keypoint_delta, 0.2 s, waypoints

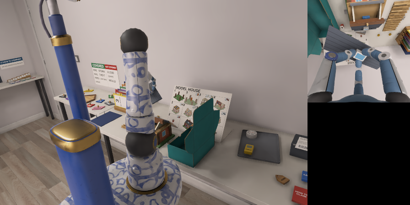R -56 396 1138, 28 88 39, -30 -31 90, 19, tips 0 -16 145, 15 8 145, -16 9 145. Base. Camera 1548, -4 38 92, 99 10 0

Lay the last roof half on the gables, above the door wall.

R474547517503490520504502491t499508496i478493487m522493488 B500500500
